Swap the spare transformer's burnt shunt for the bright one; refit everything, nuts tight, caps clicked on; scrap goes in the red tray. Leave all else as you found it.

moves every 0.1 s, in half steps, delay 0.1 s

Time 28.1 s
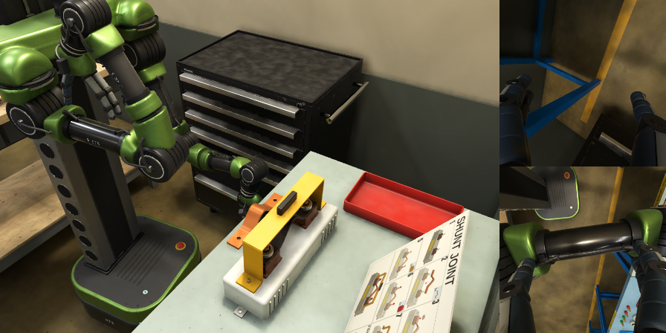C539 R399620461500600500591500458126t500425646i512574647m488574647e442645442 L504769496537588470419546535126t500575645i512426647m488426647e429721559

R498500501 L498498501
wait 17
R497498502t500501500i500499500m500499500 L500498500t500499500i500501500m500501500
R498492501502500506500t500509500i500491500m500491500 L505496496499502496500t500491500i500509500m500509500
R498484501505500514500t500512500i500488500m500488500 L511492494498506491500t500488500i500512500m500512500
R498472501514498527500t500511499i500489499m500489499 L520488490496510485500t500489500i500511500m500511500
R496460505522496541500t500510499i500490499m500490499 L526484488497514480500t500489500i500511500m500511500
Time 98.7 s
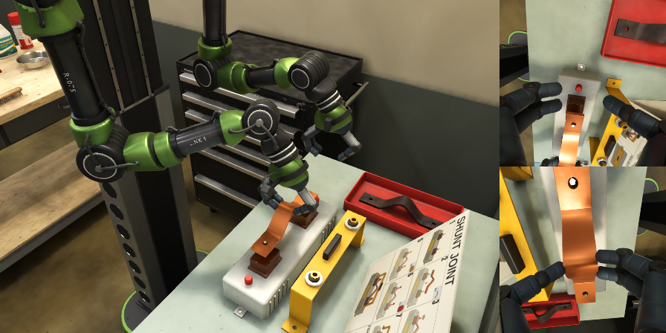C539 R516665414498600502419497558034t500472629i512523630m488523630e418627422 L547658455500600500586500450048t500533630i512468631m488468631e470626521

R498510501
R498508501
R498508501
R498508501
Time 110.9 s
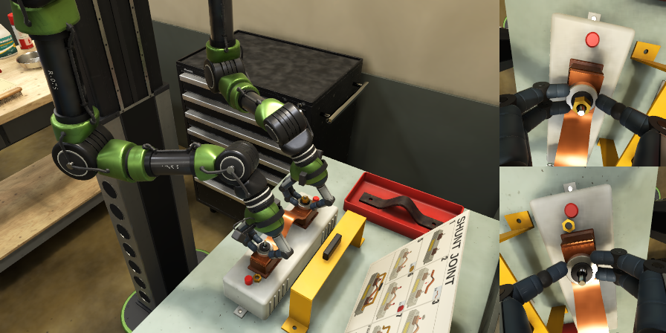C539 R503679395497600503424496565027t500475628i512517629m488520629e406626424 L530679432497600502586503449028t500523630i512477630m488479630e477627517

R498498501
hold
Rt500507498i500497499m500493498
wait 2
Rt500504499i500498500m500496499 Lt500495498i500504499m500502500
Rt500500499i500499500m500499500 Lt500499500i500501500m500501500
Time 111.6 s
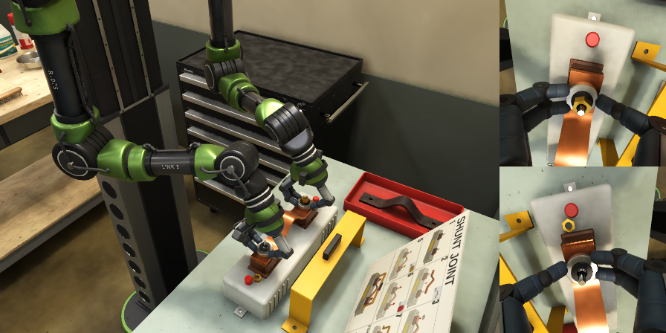C539 R503679395497600503424496565027t500475629i512517629m488521630e406626424 L530679432497600501586503449028t500523630i512477630m488479630e477627517

Rt500499500i500501500m500501500 Lt500501500i500499500m500499500
Rt500498499i500503499m500503499 Lt500503500i500498500m500497500
Rt500497499i500504499m500504499 Lt500504499i500496499m500496499
Rt500493503i500511500m500508500
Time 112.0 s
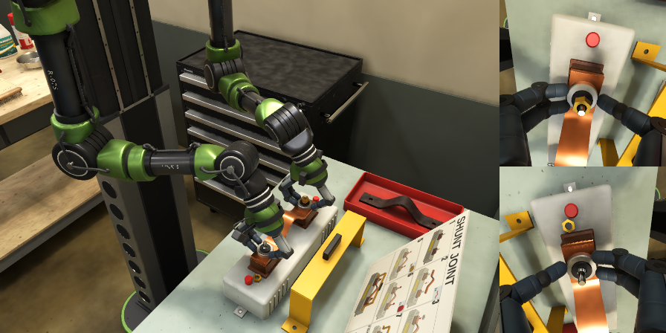C539 R503679395497600503424496565031t500473629i512519629m488523630e406626424 L530679432497600502586503449032t500526630i512475630m488477630e477627517

Rt500494502i500511501m500508501 Li500499500m500497500
Rt500497500i500509501
Li500500501
R498500501m500502500 Lm500499501
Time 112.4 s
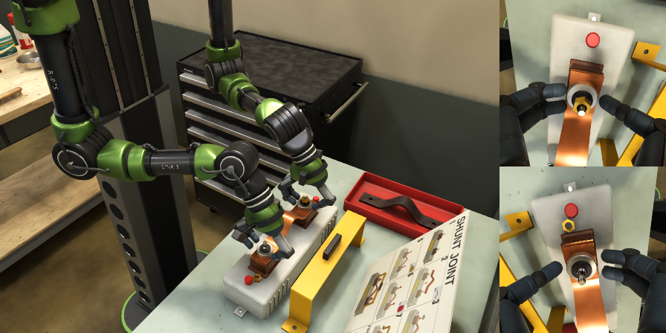C539 R503679395498600503424496565046t500467630i512530630m488531630e406626424 L530679432497600501586503449037t500528629i512473630m488474630e477627517

R495496496 L498496501499500498500
R489488489500496500500 L497488502496500495500
R479486476500492500500 L497480502t500495500i500505500m500505500
R468494462500488500500 L497478502496500495500
R464508457499486498500 L498482501t500495500i500505500m500505500
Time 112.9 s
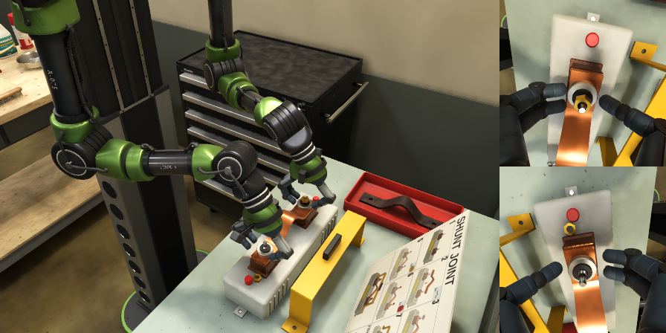C539 R501678393497600503423496563047t500467629i512531630m488532630e406626425 L530677432499600500586501449036t500527629i512474630m488474631e477627518

R473522468 Lt500499500i500501500m500501500
R485526481498494501500 Lt500496498i500503499m500503499
Lt500499500i500501500m500501500
Lt500496498i500503499m500503499
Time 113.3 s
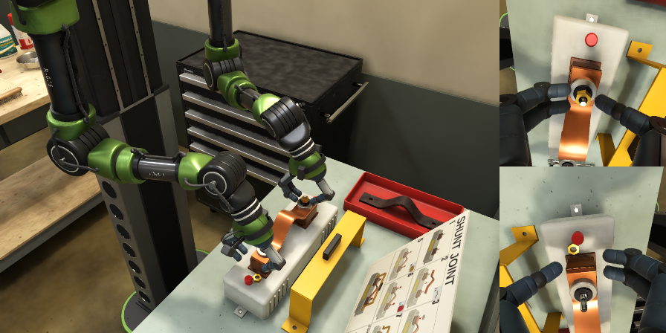C539 R497680387497600502419497558047t500467629i512531630m488532630e403626427 L530675432500600499586499449027t500523629i512478630m488479630e477627518

Lt500500501i500501501m500501501
Lt500498500i500502500m500502500
Lt500501501i500500501m500500501
R497500502 Lm500499500
R498504501 Lm500499500
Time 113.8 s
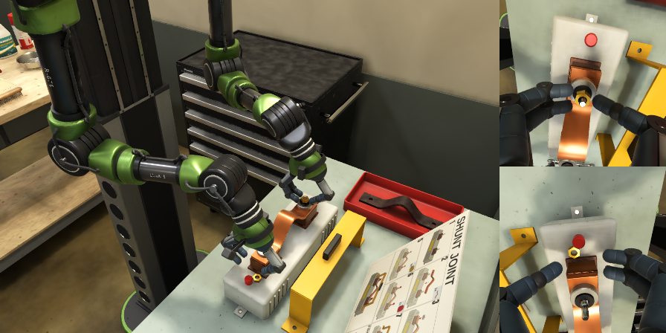C539 R497681387497600502419496558047t500467629i512531630m488532630e403626427 L530675432500600499586500449022t500520629i512481630m488481630e477627518

R498508501
R498512501
R498512501
R498514501
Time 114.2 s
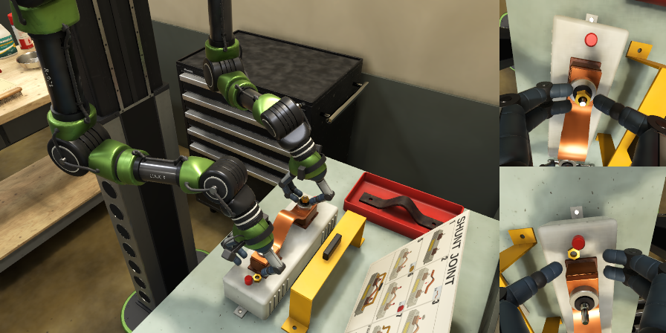C539 R497682387497600502419496558047t500467629i512531630m488532630e403626427 L530675432500600499586500449024t500521629i512480631m488480631e477627518

R498512501
R497514502
R497514502
R498514501
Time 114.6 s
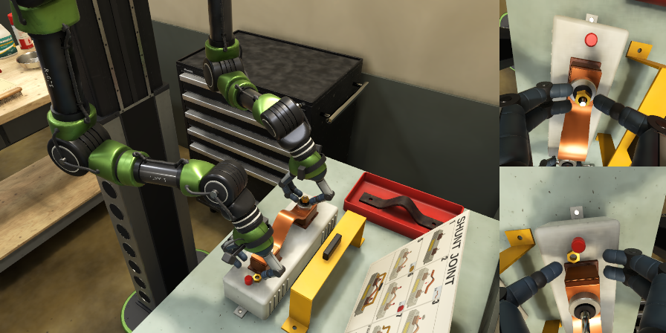C539 R496685387497600502419496558047t500467629i512531630m488532630e403626427 L530675432500600499586500449024t500521629i512480631m488480631e477627518

R498512501
R498512501
R498512501
R497512502
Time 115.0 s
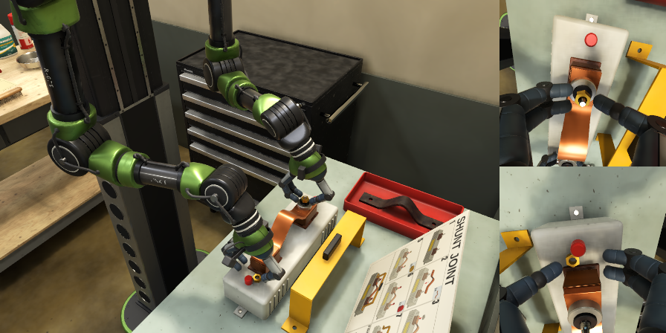C539 R496687387497600502419496558047t500467629i512531630m488532630e403626427 L530675432500600499586500449024t500521629i512480631m488480631e477627518

R495508504
R492504506
R489500509t500503499i500498500m500498500
R487500510t500503500i500497500m500497500
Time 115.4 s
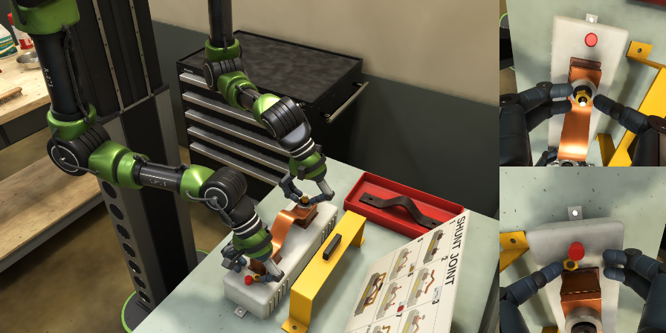C539 R496689387497600502419496558047t500467629i512531630m488532630e403626427 L530675432500600499586500449024t500521629i512480631m488480631e477627518

R486500511t500502500i500499500m500499500
R487500510t500504499i500497499m500497499
R487498510t500500501i500500501m500499500
R487498510t500502500i500498500m500498500
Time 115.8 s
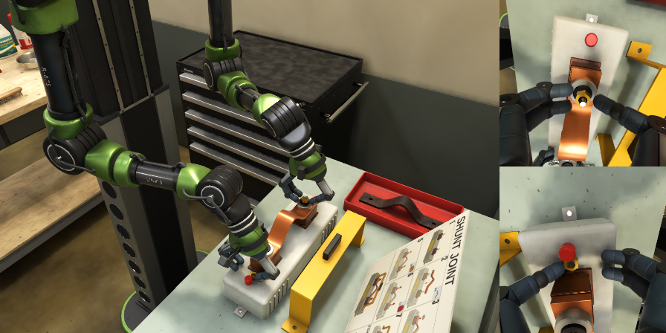C539 R494689389497600502419496558042t500470629i512529630m488530630e401626427 L530675432500600499586500449024t500521629i512480631m488480631e477627518

R486498511t500502501i500497501m500498501
R486500511t500505500i500495500m500496500
R487500510i500495500m500495500
R489498509t500504500i500496500m500495500
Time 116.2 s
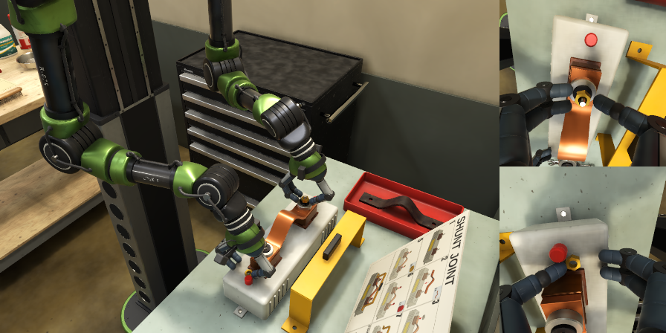C539 R492689390497600502419496558036t500473629i512526631m488527630e398625428 L530675432500600499586500449024t500521629i512480631m488480631e477627518

R494496505499500496500t500501500i500499500m500499500
R498496501498500494500t500504498i500498499m500498499
R500496497495500494500t500501500i500499500m500499500
R502496496495500494500t500504498i500497499m500497499
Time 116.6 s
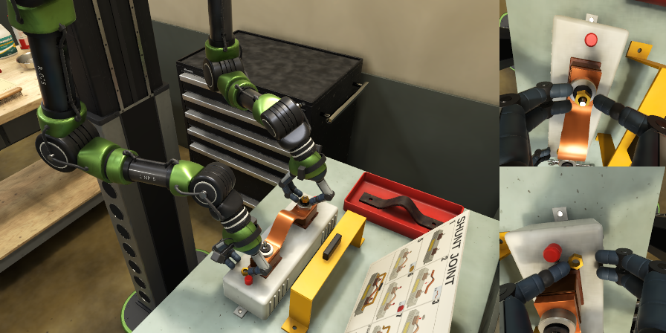C539 R491689391498600501419498558029t500477629i512523630m488523630e396625429 L530675432500600499586500449024t500521629i512480631m488480631e477627518

R502496499496500495500t500500502i500500501m500499501
Rt500502500i500498500m500499500
Rt500498502i500501501m500500501
Rt500499500
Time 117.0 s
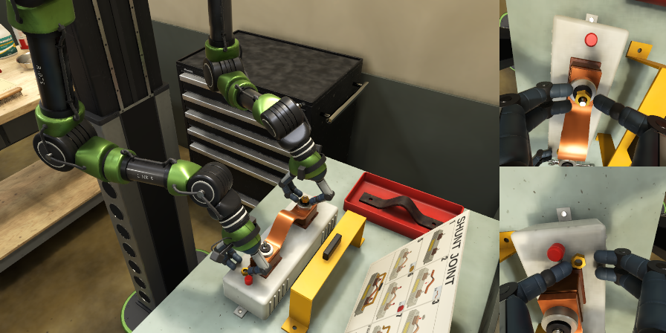C539 R491689390501600499419501558025t500479629i512521630m488522630e395624429 L530675432500600499586500449024t500521629i512480631m488480631e477627518

Ri500501500
Rt500499500
R499500498
R502500496
R504500495
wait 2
